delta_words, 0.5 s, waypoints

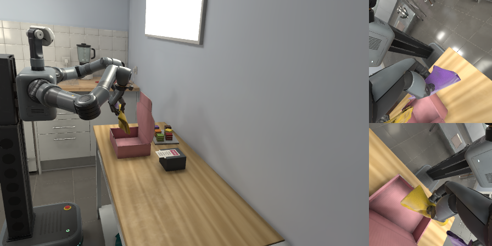R -321 448 1443, 32 86 39, -83 45 -32, 0, tips 16 45 120, 24 58 124, 6 58 123, -13 54 121. L -434 447 1733, 50 86 -6, 82 -45 36, 0, tips 17 -44 121, 25 -60 125, 6 -58 124, -13 -52 121. Base. Camera 1478, 3 32 95, 100 -9 0

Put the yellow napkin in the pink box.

R right 0 tipaway 0t505521489i499483493m500493497r500500500 L left 1 away 1 tipaway 0t504477488i498520492m500508496r500500500 B501500488
